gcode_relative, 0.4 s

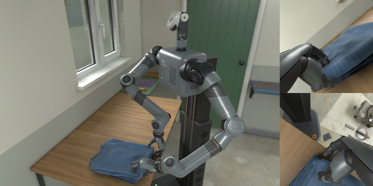R 282 97 71, 44 -46 -77, -53 56 -64, 43, tips 17 17 124, 26 76 124, 6 76 125, -15 76 121. L 423 228 70, 31 -33 -89, -61 65 -45, 43, tips 17 -17 124, 26 -76 125, 6 -76 125, -15 -76 121. Base. Camera 709 962 895, -34 -85 -41, -92 39 -3

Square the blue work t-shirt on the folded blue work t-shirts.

T1 G91 G1 X-2.1 Y1.0 Z0.6 A0.0 B0.0 C0.0 S42.9
T2 G91 G1 X-1.7 Y1.6 Z0.9 A0.0 B0.0 C0.0 S42.8
